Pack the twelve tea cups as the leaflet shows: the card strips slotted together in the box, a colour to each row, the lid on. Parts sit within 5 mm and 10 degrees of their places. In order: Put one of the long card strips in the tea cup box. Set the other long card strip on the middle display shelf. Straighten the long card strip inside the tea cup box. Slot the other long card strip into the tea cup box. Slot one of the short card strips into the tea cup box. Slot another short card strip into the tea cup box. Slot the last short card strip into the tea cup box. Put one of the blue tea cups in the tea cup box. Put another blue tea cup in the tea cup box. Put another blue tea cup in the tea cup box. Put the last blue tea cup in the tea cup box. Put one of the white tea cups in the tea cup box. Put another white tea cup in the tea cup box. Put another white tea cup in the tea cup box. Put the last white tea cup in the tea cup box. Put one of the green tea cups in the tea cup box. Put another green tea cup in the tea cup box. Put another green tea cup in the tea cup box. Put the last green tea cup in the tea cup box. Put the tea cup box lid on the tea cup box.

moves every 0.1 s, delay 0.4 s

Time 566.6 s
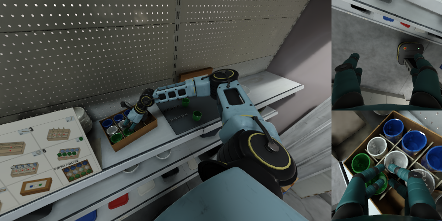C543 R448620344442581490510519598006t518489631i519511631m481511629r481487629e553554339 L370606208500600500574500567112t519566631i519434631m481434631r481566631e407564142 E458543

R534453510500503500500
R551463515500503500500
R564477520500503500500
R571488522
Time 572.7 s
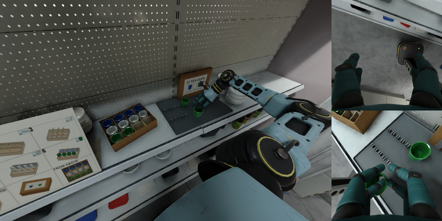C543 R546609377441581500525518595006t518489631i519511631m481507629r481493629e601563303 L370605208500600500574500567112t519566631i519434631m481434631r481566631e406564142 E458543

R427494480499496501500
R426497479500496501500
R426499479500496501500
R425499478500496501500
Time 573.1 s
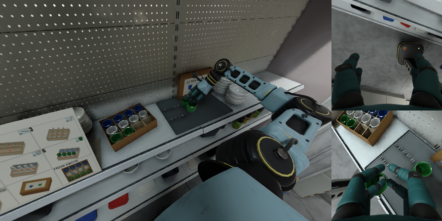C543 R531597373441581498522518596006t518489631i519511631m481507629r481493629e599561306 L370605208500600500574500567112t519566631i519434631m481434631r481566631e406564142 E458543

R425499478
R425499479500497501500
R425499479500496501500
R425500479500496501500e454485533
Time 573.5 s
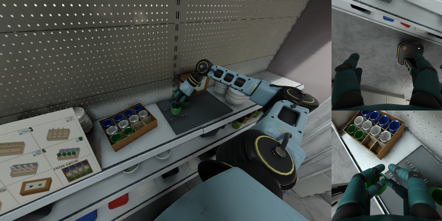C543 R511596368442581496518518597006t518489631i519511631m481506629r481493629e594558314 L370605208500600500574500567112t519566631i519434631m481434631r481566631e406564142 E458543

R427502479500496501500e452485531
R434507481e453485526
R445513484500498501500
R463519489
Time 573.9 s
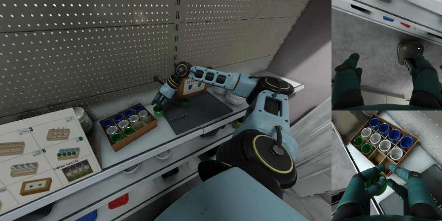C543 R484595361442581493514518597006t518489631i519511631m481506629r481493629e584554324 L370605208500600500574500567112t519566631i519434631m481434631r481566631e406564142 E458543

R480521494
R493517497
hold
hold
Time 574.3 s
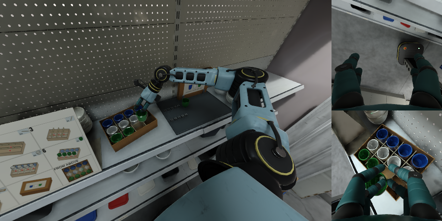C543 R466597355442581491511519598006t518489631i519511631m481506629r481493629e570550333 L370605208500600500574500567112t519566631i519434631m481434631r481566631e407564142 E458543

hold
hold
hold
hold
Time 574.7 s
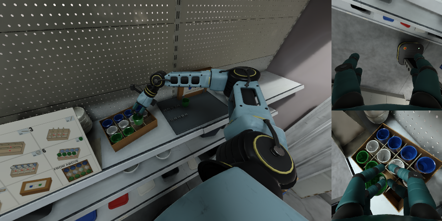C543 R460603354441581491510519598006t518489631i519511631m481506629r481493629e565550335 L370605208500600500574500567112t519566631i519434631m481434631r481566631e407564142 E458543

hold
R502499500
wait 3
R501512501
R500525502
R500537502500499500500
R501540502
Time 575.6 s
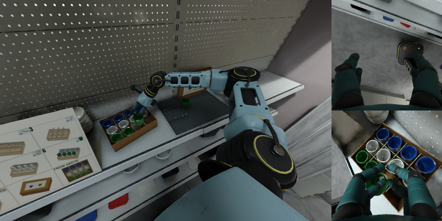C543 R460603354441581491510519598006t518489631i519511631m481506629r481493629e565550335 L370605208500600500574500567112t519566631i519434631m481434631r481566631e407564142 E458543

R501536500
R502528500
R502517499
hold
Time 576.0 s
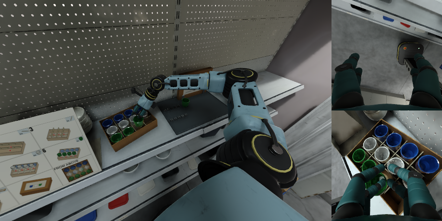C543 R460608355441581491510519598006t518489631i519511631m481506629r481493629e564552336 L370605208500600500574500567112t519566631i519434631m481434631r481566631e407564142 E458543

hold
hold
hold
Rm500506501r500497499
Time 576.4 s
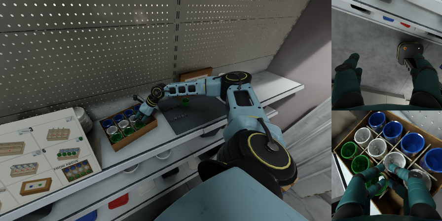C543 R460619355442581490510519598006t518489631i519511631m481506628r481493629e563555336 L370605208500600500574500567112t519566631i519434631m481434631r481566631e407564142 E458543

Rm500510502r500492499
Rm500513502
Rm500511502r500493499
R501500500r500498500
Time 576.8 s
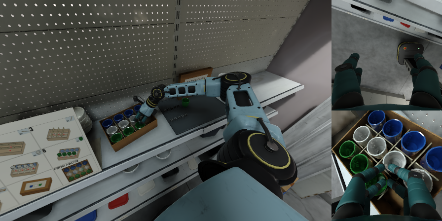C543 R460620355442581490510519598006t518489631i519511631m481506628r481493629e563555336 L370605208500600500574500567112t519566631i519434631m481434631r481566631e407564142 E458543

Rm500506503r500501501
Rm500503503
Rm500499502r500502501
Rm500497502
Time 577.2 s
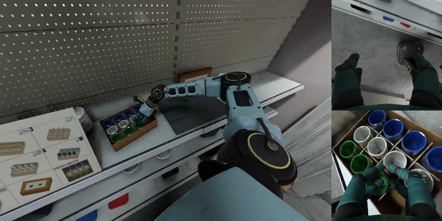C543 R460620355442581490510519598006t518489631i519511631m481513629r481485628e563555337 L370605208500600500574500567112t519566631i519434631m481434631r481566631e407564142 E458543

Rm500496501
Rm500497500
Rm500499498
Rm500502498
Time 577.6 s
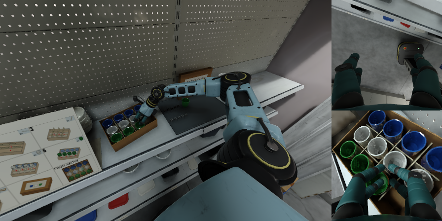C543 R460620355442581490510519598006t518489631i519511631m481512630r481486629e562555337 L370605208500600500574500567112t519566631i519434631m481434631r481566631e407564142 E458543

Rm500506498
Rm500504498
R501496500t500497500i500503500m500505503r500499502
R501487500m500505504
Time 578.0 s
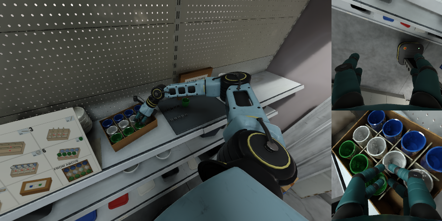C543 R460620355442581490510519598006t518489631i519511631m481508630r481487629e563555336 L370605208500600500574500567112t519566631i519434631m481434631r481566631e407564142 E458543

R502474500501502500500i500503500m500505504
R504460502503507500500m500503502
R511453505504513499500m500499500e516485493
R523453514506519498500m500499499e524485489
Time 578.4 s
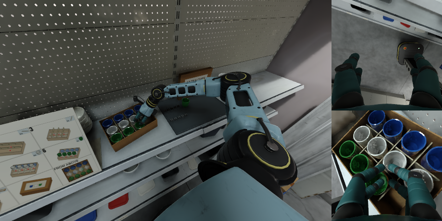C543 R460620355442581490510519598007t518488631i519511631m481512628r481486630e563555336 L370605208500600500574500567112t519566631i519434631m481434631r481566631e407564142 E458543

R536461524507523498500
R547473532507525497500
R554485538507527497500
R557493540507527496500
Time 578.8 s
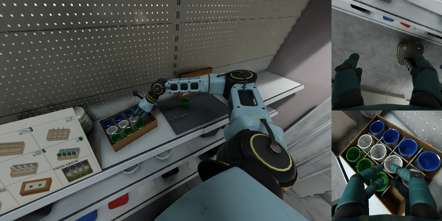C543 R461610356441581496515516597012t518486631i519514631m481516632r481486631e566552335 L370605208500600500574500567112t519566631i519434631m481434631r481566631e407564142 E458543

R558497541507527495500
R558499541507527495500
R559500541507528494500
R559500541506528494500
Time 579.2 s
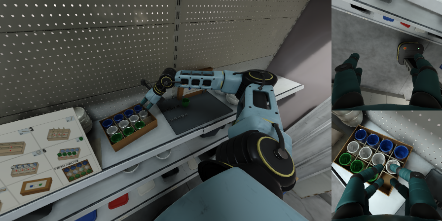C543 R474600365445582516540509591012t518486631i519514631m481515631r481486631e576551330 L370606208500600500574500567112t519566631i519434631m481434631r481566631e407564142 E458543

R559500541506528493500
R559500541506528493500
R558501541506527493500
R557505541505527493500
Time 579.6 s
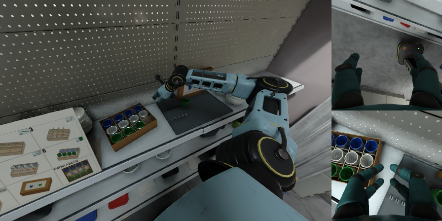C543 R492599378456582536565500576012t518486631i519514631m481515631r481486631e584554324 L370606208500600500574500567112t519566631i519434631m481434631r481566631e407564142 E458543

R553511538504526492500
R542521530504523493500
R529528520503518494500
R517530511
